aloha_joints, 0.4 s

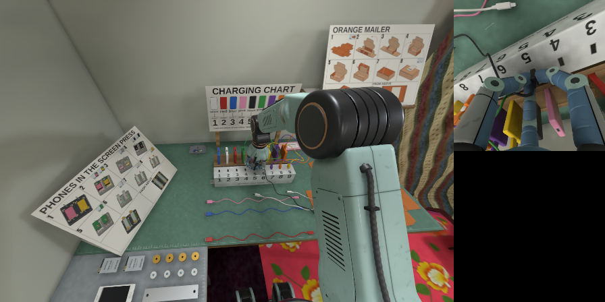R joints -2 30 92 -3 48 -26, 522 7 100, 2 -4 -100, 87 50 -1, 2, tips 0 -4 145, 13 9 143, -6 4 145. Torso joints 245. Base. Camera 54 200 695, 70 -8 -71, -12 -99 0
[-0.031, 0.532, 1.603, -0.061, 0.833, -0.450, 0.01, 0.000, -0.004, 0.145, 0.013, 0.009, 0.143, -0.006, 0.004, 0.145, 0.245, 0.000, 0.000, 0.000]

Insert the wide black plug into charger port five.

[-0.036, 0.575, 1.541, -0.068, 0.907, -0.412, 0.18, 0.000, 0.019, 0.128, -0.014, -0.007, 0.124, 0.024, -0.014, 0.118, 0.244, 0.000, 0.000, 0.000]
